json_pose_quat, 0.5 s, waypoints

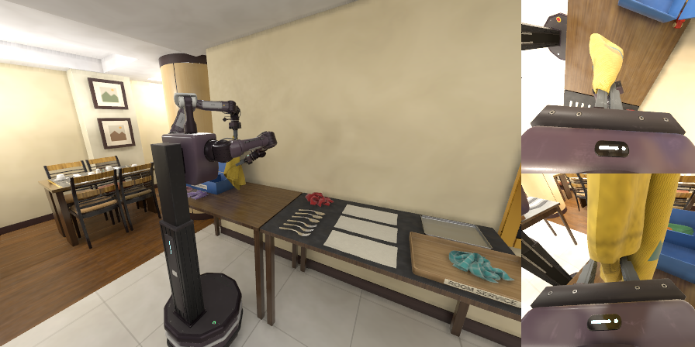R 496 50 322, -51 75 -42, 82 57 0, 42. L 518 71 521, 0 0 -100, 98 19 0, 2. Base. Camera -664 -966 656, 80 55 -26, 56 -83 -3
{"right": {"position": [0.496, 0.050, 0.322], "rotation": [0.476, -0.393, -0.746, -0.250], "gripper": 0.042}, "left": {"position": [0.518, 0.071, 0.521], "rotation": [0.000, -0.638, -0.770, -0.001], "gripper": 0.002}, "base": [0.000, 0.000, 0.000]}

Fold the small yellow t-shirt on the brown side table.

{"left": {"gripper": 0.000}}
